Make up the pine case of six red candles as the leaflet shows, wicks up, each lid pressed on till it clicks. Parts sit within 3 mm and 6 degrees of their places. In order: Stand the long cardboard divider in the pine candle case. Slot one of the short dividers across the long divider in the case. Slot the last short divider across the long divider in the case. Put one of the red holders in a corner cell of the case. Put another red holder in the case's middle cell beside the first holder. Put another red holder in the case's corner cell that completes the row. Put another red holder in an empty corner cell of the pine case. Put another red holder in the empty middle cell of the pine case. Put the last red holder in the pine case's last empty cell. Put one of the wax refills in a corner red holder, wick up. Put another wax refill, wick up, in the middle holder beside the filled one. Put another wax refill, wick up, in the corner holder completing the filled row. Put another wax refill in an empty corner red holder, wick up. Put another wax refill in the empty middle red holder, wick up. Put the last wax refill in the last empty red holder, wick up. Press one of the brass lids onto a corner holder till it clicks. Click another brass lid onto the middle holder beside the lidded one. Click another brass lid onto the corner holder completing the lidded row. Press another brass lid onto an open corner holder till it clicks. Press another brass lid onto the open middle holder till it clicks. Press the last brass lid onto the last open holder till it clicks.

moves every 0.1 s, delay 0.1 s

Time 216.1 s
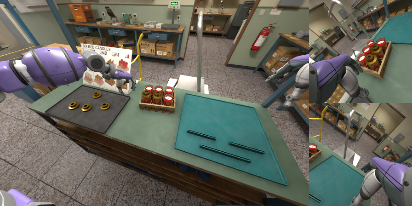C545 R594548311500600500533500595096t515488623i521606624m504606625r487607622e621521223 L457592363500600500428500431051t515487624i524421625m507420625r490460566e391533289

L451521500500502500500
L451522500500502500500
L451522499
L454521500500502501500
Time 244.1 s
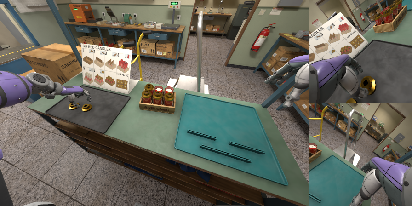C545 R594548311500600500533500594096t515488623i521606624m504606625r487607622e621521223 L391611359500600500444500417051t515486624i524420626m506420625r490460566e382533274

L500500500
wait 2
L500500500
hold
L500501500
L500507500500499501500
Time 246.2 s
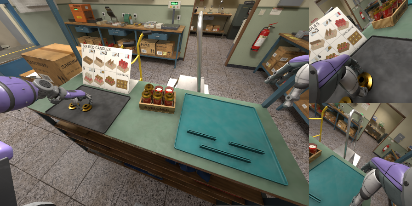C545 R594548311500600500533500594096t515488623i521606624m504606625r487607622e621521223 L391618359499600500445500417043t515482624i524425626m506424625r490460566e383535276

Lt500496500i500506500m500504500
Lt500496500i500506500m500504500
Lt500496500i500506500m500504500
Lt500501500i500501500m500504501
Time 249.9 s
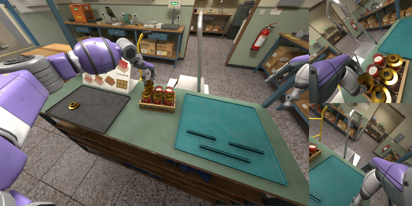C545 R594548311500600500533500594096t515488623i521606624m504606625r487607622e621521223 L497585378500600500433499426029t515477624i524433625m506434625r489456555e425537314

L524512504t504466488i497517494m499516493
L511513502t503470490i497515495m500514494
L503507501t502476493i498512496m500511495
L501502500m500511496
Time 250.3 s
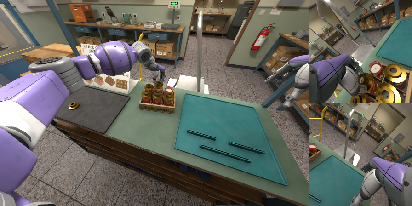C545 R594549311500600500533500594096t515488623i521606624m504606625r487607622e621521223 L506589380499600500433499426028t515477624i524433625m506434625r489456555e431539315

hold
L500500500
hold
hold
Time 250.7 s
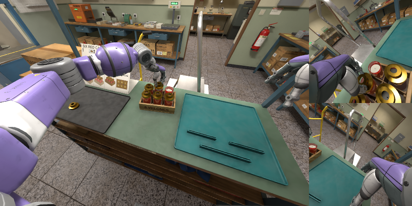C545 R594548311500600500533500595096t515488623i521606624m504606625r487607622e621521223 L506589380500600500432500426029t515477624i524433625m506434625r489456555e431539315

L498504498505500495500
L496507497510500490500
L496508497508500492500t502475492i498513496m500512495
L499506498t502476494i498513497m500511496
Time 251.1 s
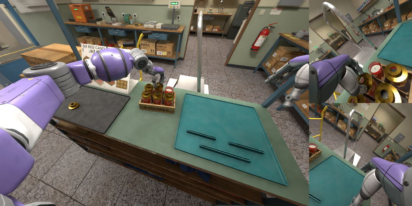C545 R595548311500600500533500595096t515488623i521606624m504606625r487607622e621521223 L506591379509599510433513427029t515477624i524433625m506434625r489456555e425542313

L502505501
L503503502
L502502503497500502500t502476493
L501503503495500504500
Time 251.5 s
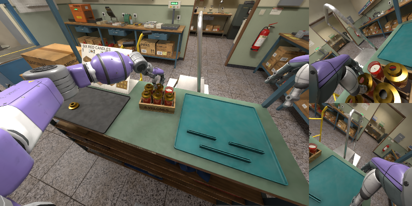C545 R594549311500600500533500594096t515488623i521606624m504606625r487607622e621521223 L506593380509599509433513427029t515478625i524433626m506434625r489456555e425543313

L502504502494500506500
L502504501493500507500
L502505501
L500508500
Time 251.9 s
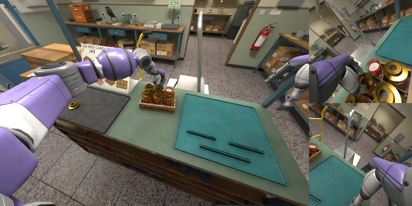C545 R594548311500600500533500594096t515488623i521606624m504606625r487607622e621521223 L507594380501600500432501426029t515477624i524433626m506434625r489456555e431542315

L499512499t502474492m500512495
L499515500499500501500t502471491i498515495m500513495
L499515500t503468489i498516494m500515494
L499513500t503466488i498517494m499515493
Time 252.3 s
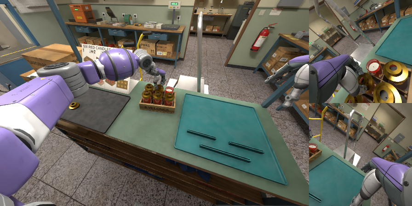C545 R595549311500600500533500594096t515488623i521606624m504606625r487607622e621521224 L507595381501600500432501426029t515478624i524434625m506434625r489456555e433542316

L499506499e498498500
L499498499
L499491500
L500485500
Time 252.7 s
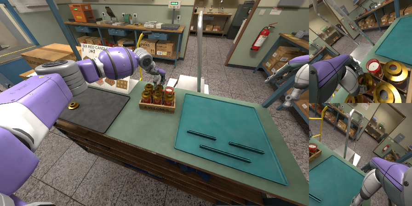C545 R594549311500600500533500594096t515488623i521606624m504606625r487607622e621521223 L507594380500600499432499426028t515478624i524434625m505435625r489456555e433541315

L500486500t503469490i498515495m500514494
L500493499t502476493i498511497m501511496
L500497500
Lt503472491i498513496m500512495
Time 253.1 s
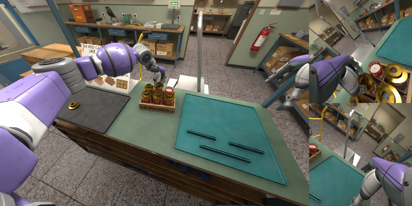C545 R594548311500600500533500594096t515488623i521606624m504606625r487607622e621521223 L507590380500600500432500426029t515478624i524434625m506434625r489456555e432539315

Lt503469490i498515495m499514494
Lt503466488i498517494m499516493
hold
hold
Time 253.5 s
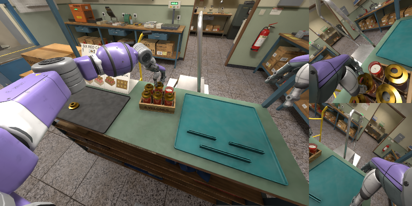C545 R594548311500600500533500594096t515488623i521606624m504606625r487607622e621521223 L507590380500600500432500426028t515477624i524434625m505434625r489456555e432539316

L502506499
L503511497
L502511498
L501508499
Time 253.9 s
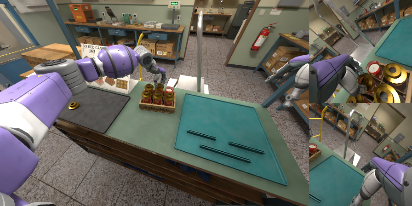C545 R594548311500600500533500594096t515488623i521606624m504606625r487607622e621521223 L507593379500600499432499426028t515477624i525434625m505434625r489456555e433540315

L500505500
L500504500
hold
hold
hold
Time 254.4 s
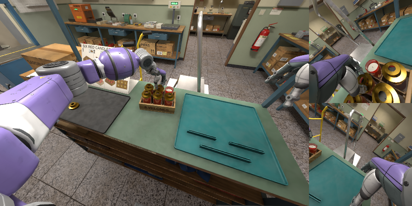C545 R594548311500600500533500594096t515488623i521606624m504606625r487607622e621521223 L508595380500600500432500426028t515477624i525434625m505434625r489456555e433541315

Lt502482496i498509498m500508497
L500500500t500499500i500500501m500501500
L500499500t500501500i500499500m500499500
L500499500t500501500i500499500m500498500
L500497500t500501499i500498499
L500495500t500502500i500497500m500497500
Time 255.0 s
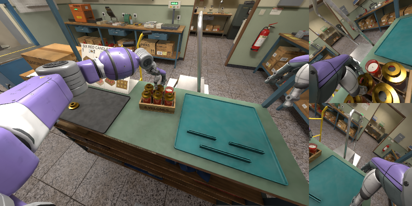C545 R594548311500600500533500595096t515488623i521606624m504606625r487607622e621521223 L508595379500600500432500426033t515480624i525432626m505433625r489456555e433541315

L500494500t500507500i500491500m500491500r500502504
L500496500t500508500i500489500m500489500r500501505
Lt500505500i499492500m501491500r501501505
Li499496500r501501505
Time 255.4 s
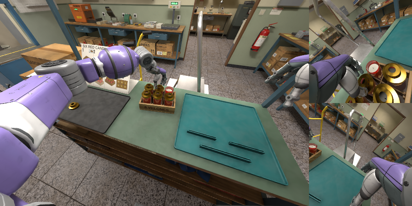C545 R594548311500600500533500594096t515488623i521606624m504606625r487607622e621521223 L508593379500600500432500426046t514485624i525424626m505425625r489458559e433541315

Lt501499500r500501505
Lr500501504
L500498500r500501503
L500488500
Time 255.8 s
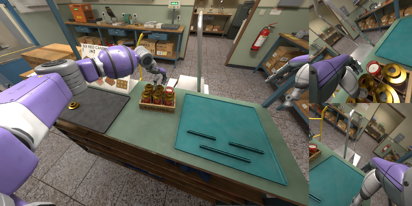C545 R594548311500600500533500594096t515488623i521606624m504606625r487607622e621521223 L508593379500600500432500426051t515487624i524420626m506420625r490459564e433541315

L497478500
L484476498500499500500e485486497
L469480496500497500500
L455492495500496500500
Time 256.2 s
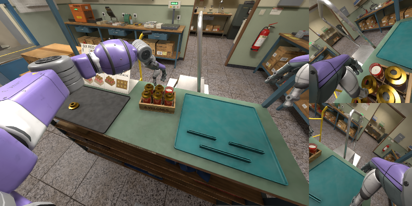C545 R594549311500600500533500595096t515488623i521606624m504606625r487607622e620521223 L505585379500600500433500426051t515486624i524420626m506420625r490460566e430537315

L449504494500496500500
L445509494499496500500
L446510494499496500500
L446510494500495500500
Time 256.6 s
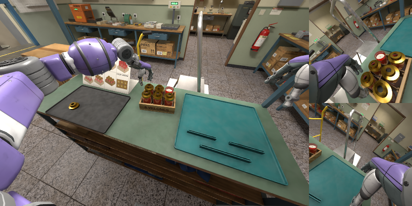C545 R595549311500600500533500595096t515488623i521606624m504606625r487607622e621521223 L484585377500600500437500422051t515486624i524420626m506420625r490460566e413537308

L446511493500495500500e467497475
L445512493499496500500e470495475
L446511494500496500500
L447511494500495500500
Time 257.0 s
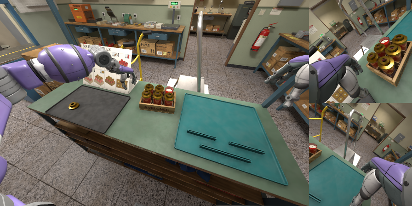C545 R594548311500600500533500595096t515488623i521606624m504606625r487607622e621521223 L460589374500600500443500418051t515486624i524420626m506420625r490460566e399536297

L448511494500495500500
L447512494499495500500
L446511494499495500500
L446511494500496500500
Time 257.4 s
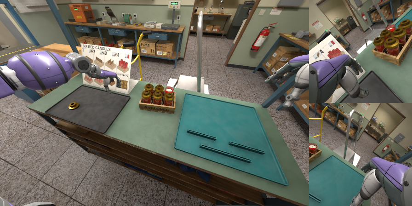C545 R594548311500600500533500595096t515488623i521606624m504606625r487607622e621521223 L437594371500600500449500414051t515486624i524420626m506420625r490460566e389535286

L446511494500496500500
L447511494500495500500
L446512494500495501500
L446512494500495501500
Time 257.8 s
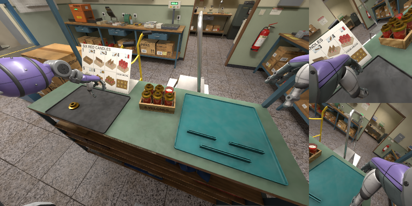C545 R594548311500600500533500595096t515488623i521606624m504606625r487607622e621521223 L413599369501600500455500411051t515486624i524420626m506420625r490460566e384533278

L445512494500495500500
L447511494500496500500
L445511494500496500500
L448511494500496500500
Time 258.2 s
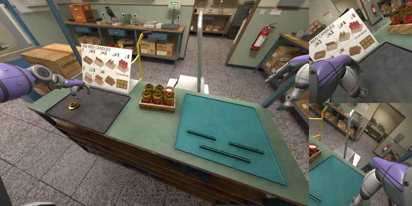C545 R594548311500600500533500595096t515488623i521606624m504606625r487607622e621521223 L387604366501600500462500408051t515486624i524420626m506420625r490460566e382533275

L454512495500496501500
L467512496500497501500
L482511498500498500500
L491508499
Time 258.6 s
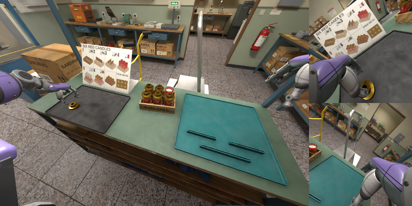C545 R594548311500600500533500595096t515488623i521606624m504606625r487607622e621521223 L371609364501600500466500406051t515486624i524420626m506420625r490460566e384536277

L497504500
L499501500
hold
hold
L499507500500499501500
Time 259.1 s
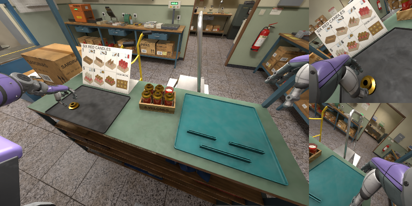C545 R594548311500600500533500594096t515488623i521606624m504606625r487607622e621521223 L368611363501600500467500406051t515486624i524420626m506420625r490460566e385537279

L499514499
L500515499
L499512500
L499507500
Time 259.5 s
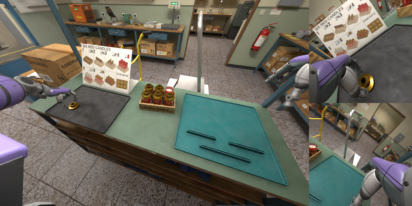C545 R594548311500600500533500595096t515488623i521606624m504606625r487607622e621521223 L368616363500600500468500405051t515486624i524420626m506420625r490460566e386540280

L501504500
hold
L500501500
hold
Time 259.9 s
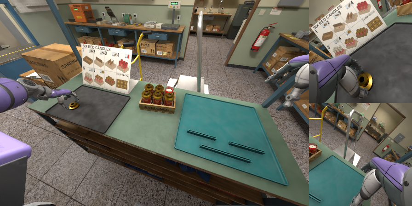C545 R594548311500600500533500595096t515488623i521606624m504606625r487607622e621521223 L368618363500600500468500405051t515486624i524420626m506420625r490460566e386540280

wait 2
Lt500495500i500505500m500505500
hold
Li500505500m500505500
Lt500496500i500505500m500505500
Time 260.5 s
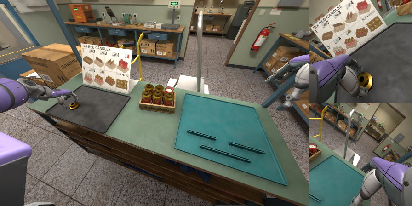C545 R594548311500600500533500594096t515488623i521606624m504606625r487607622e621521223 L368618363500600500468500405043t515482624i524425626m506425625r490460566e386541280

Lt500496500i500505500m500505500
Li500505500m500505500
Lt500496500i500506500m500505500
Li500506500m500505500
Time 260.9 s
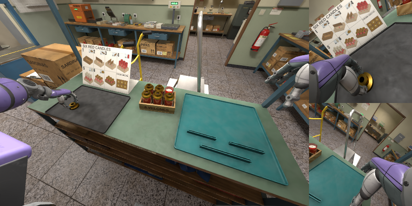C545 R594548311500600500533500594096t515488623i521606624m504606625r487607622e621521223 L368618363500600500468500405034t515479624i524430626m506430625r490460566e386541280

Lt500501500i500501500m500505500
Lt500494499i499504499m500503499
Lt501480495i499510497m500507496r500500498
Lt503468490i498515495m499512494r500500497
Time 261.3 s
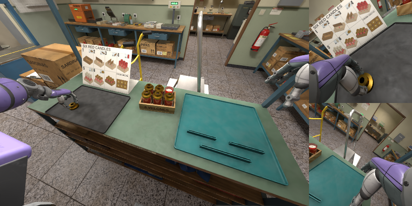C545 R594548311500600500533500594096t515488623i521606624m504606625r487607622e621521223 L368618363500600500468500405032t515479624i524432626m506433626r490460566e386541280

Lt502475493i499512496m499510496
Li498513496r500500497
L501495500r500500497
L502486500
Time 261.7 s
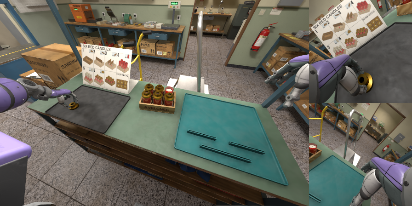C545 R594548311500600500533500594096t515488623i521606624m504606625r487607622e621521223 L368618363500600500468500405029t515477624i524433625m506434625r490460562e386541280

L510478501500501500500r500500497
L523475502500502500500
L536477503500503500500r500499497
L546482504500503500500t502474492i498514496m500511496
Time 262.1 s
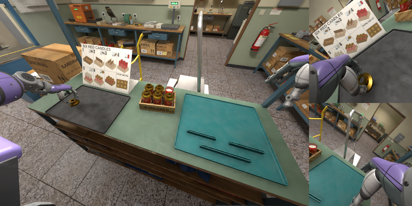C545 R594548311500600500533500594096t515488623i521606624m504606625r487607622e621521223 L375609364499600500466500406029t515477624i524433625m506434625r490460559e383535277

L550487505500504500500t503471491i498515496m500513496r500499498
L550488505500504499500t503468489i498517495m500514495r500499498
L552488505500504499500t503467488i498518494m500515494r500499499
L551488504500504500500r500499499
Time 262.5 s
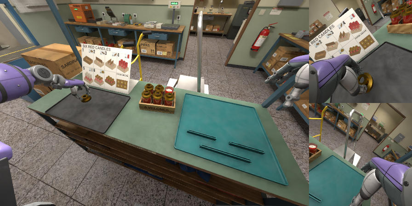C545 R594548311500600500533500594096t515488623i521606624m504606625r487607622e621521223 L399602366499600500460500408028t515477624i524433625m506434625r490458556e382532274

L553487505500505499500r500499500
L552488505500504499500
L550488505500504500500
L551488504499504500500
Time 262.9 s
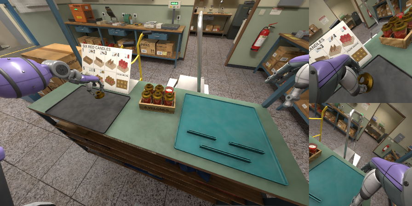C545 R594548311500600500533500594096t515488623i521606624m504606625r487607622e621521223 L419597368500600500455500411028t515477624i524433625m506434625r490457556e384533277

L551488504500504500500
L551488505500504500500e514504521
L552488505500504500500e516504522
L551488505500504499500e518504523
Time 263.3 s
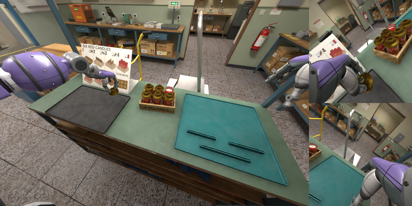C545 R594548311500600500533500594096t515488623i521606624m504606625r487607622e621521223 L441592370499600500450500413028t515477624i524433625m506434625r490457556e389536285

L551489504500504499500
L550489504500504500500
L552490505500505500500
L552491505500504500500
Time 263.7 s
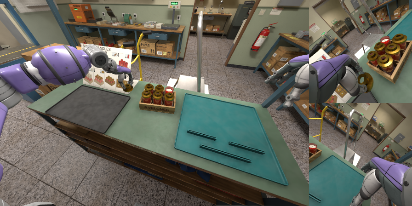C545 R594548311500600500533500594096t515488623i521606624m504606625r487607622e621521223 L463587372500600500445500417028t515477624i524433625m506434625r490457556e397538295

L552494505500504500500
L552497505500504500500
L553498505501504500500e537501523
L552499505501504500500
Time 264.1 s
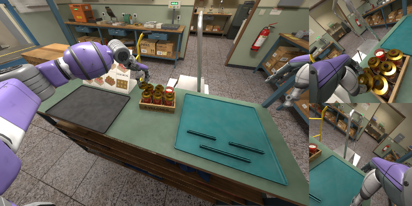C545 R594548311500600500533500594096t515488623i521606624m504606625r487607622e621521223 L489585374499600500439500421028t515477624i524433625m506434625r490457556e416540309

L552499505500504500500
L552501504500504500500
L550501504501504500500
L547503504501504500500
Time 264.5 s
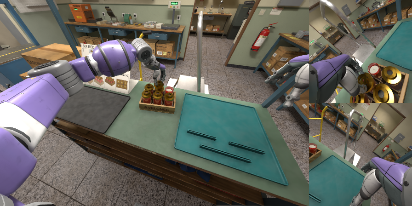C545 R594548311500600500533500594096t515488623i521606624m504606625r487607622e621521223 L509585376499600500435499424028t515477624i524433625m506434625r490457556e429541314

L537507503
L521512502500501499500t504467488i497518494e519502503
L509512501500501499500
L503506501
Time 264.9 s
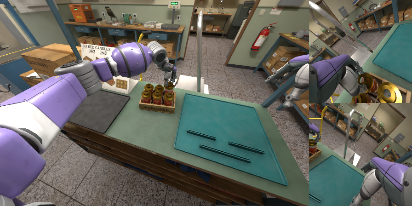C545 R594548311500600500533500594096t515488623i521606624m504606625r487607622e620521223 L522588377499600500432499426028t515477624i524433625m506434625r490457556e443542317

hold
hold
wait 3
L498504498506500495500
L496507497511500490500
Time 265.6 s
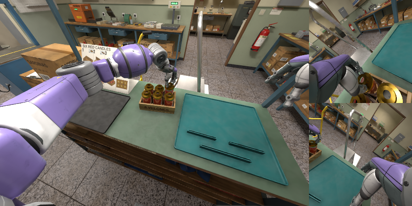C545 R594548311500600500533500594096t515488623i521606624m504606625r487607622e621521223 L522589377500600500432500427028t515477624i524433625m506434625r490457556e444543317

L496508497508500492500
L499505499
L502504501
L503503502
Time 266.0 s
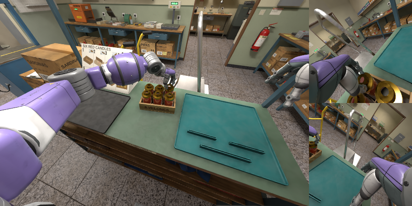C545 R595548311500600500533500594096t515488623i521606624m504606625r487607622e621521223 L522592377510599511433514427028t515477624i524433625m506434625r490457556e437547315

L502503502498500502500
L502503502496500504500
L502503503494500506500
L502504502493500507500
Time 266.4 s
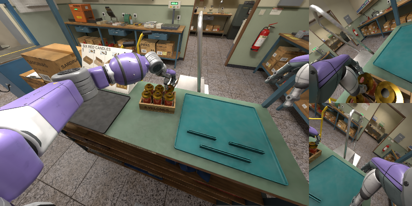C545 R594548311500600500533500594096t515488623i521606624m504606625r487607622e621521223 L523593378507600507432510427028t515477624i524433625m506434625r490457556e440547316

L502506501495500504500
L500508500
L499511500
L499514500
